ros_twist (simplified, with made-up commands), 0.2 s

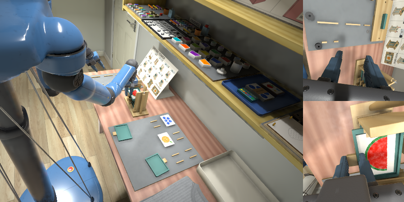R 531 129 137, 0 0 -100, 99 -16 0, 25. L 421 380 209, 53 0 -85, 82 -23 51, 46. Base. Camera -7 -742 954, 50 58 -64, 83 -53 17

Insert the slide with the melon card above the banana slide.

right_twist: {linear: {x: 0.061, y: -0.014, z: 0.001}, angular: {x: 0.00, y: 0.00, z: 0.00}}
right_gripper: {position: 0.019}
left_twist: {linear: {x: 0.000, y: 0.000, z: 0.000}, angular: {x: 0.00, y: 0.00, z: 0.00}}
left_gripper: {position: 0.046}
cmd_vel: {linear: {x: 0.000, y: 0.000}, angular: {z: 0.00}}
